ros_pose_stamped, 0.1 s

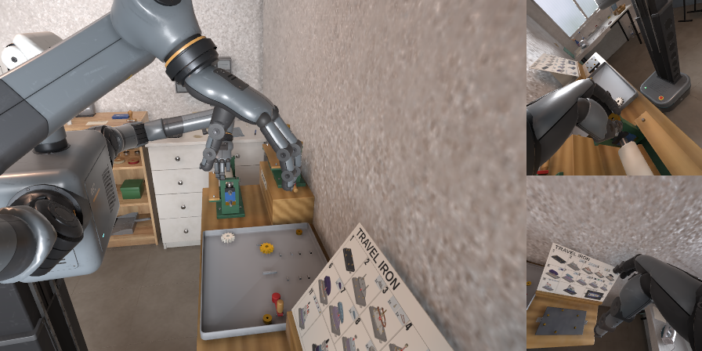R 411 -330 590, 0 0 -100, 91 -42 0, 96, tips 17 -13 122, 29 106 123, 6 107 125, -18 107 121. L 441 462 196, -1 -1 -100, 20 98 -1, 12, tips 16 -32 122, 25 -58 123, 6 -64 124, -14 -43 57. Base. Camera 339 -730 775, 20 88 -44, 97 -22 1
right_pose: {position: {x: 0.4109, y: -0.3299, z: 0.5899}, orientation: {x: -0.844, y: -0.537, z: 0.000, w: 0.001}}
right_gripper: {position: 0.0960}
right_thumb: {thumb_x: 0.0168, thumb_y: -0.0127, thumb_z: 0.1219}
right_index: {index_x: 0.0291, index_y: 0.1060, index_z: 0.1235}
right_middle: {middle_x: 0.0056, middle_y: 0.1070, middle_z: 0.1246}
right_ring: {ring_x: -0.0180, ring_y: 0.1068, ring_z: 0.1211}
left_pose: {position: {x: 0.4409, y: 0.4623, z: 0.1957}, orientation: {x: -0.102, y: -0.995, z: 0.005, w: 0.003}}
left_gripper: {position: 0.0124}
left_thumb: {thumb_x: 0.0164, thumb_y: -0.0323, thumb_z: 0.1220}
left_index: {index_x: 0.0245, index_y: -0.0580, index_z: 0.1230}
left_middle: {middle_x: 0.0056, middle_y: -0.0644, middle_z: 0.1237}
left_ring: {ring_x: -0.0135, ring_y: -0.0427, ring_z: 0.0565}
base: {forward: 0.0000, left: 0.0000, turn_left: 0.000}

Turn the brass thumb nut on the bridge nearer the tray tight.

right_pose: {position: {x: 0.4125, y: -0.3310, z: 0.5890}, orientation: {x: -0.844, y: -0.537, z: 0.000, w: 0.002}}
left_pose: {position: {x: 0.4437, y: 0.4600, z: 0.1956}, orientation: {x: -0.133, y: -0.991, z: 0.004, w: -0.001}}
left_gripper: {position: 0.0005}
left_thumb: {thumb_x: 0.0179, thumb_y: -0.0674, thumb_z: 0.1040}
left_index: {index_x: 0.0235, index_y: -0.0450, index_z: 0.1173}
left_middle: {middle_x: 0.0056, middle_y: -0.0424, middle_z: 0.1125}
left_ring: {ring_x: -0.0134, ring_y: -0.0427, ring_z: 0.0564}
base: {forward: -0.0001, left: 0.0000, turn_left: 0.000}
